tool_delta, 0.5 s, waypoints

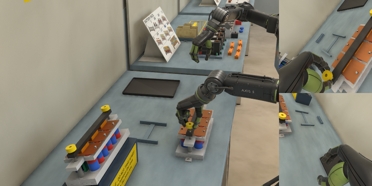R 274 622 1786, 1 100 0, -94 1 -35, 36, tips 15 21 124, 24 72 126, 6 73 125, -10 41 66, -22 40 59. L 155 683 1249, -2 100 0, 77 1 -64, 21, tips 15 -28 124, 24 -65 126, 6 -65 125, -10 -43 56, -22 -41 51. Base. Camera 822, -2 40 91, 100 4 0

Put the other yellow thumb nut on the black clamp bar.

R500500500500500500499t499500500i500499500r500499500l500500500 L501501511500500500485t502478493i498512496m500510496r500500500l500500500 B500500500
